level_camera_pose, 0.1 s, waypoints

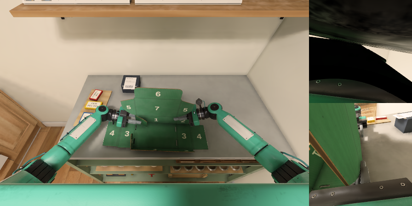R 122 673 422, -93 37 3, 2 -3 100, 2. L -88 696 425, 97 26 -3, 3 1 100, 28. Base. Head 0 52. Camera 1593, 0 79 62, 100 0 0
R530668355407537503502497600002 L478674356597526497503501600028 B500500500 E500500

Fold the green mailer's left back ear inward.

R530668355407537502502498600000 L478674356597526497503500600008 B500499500 E497499
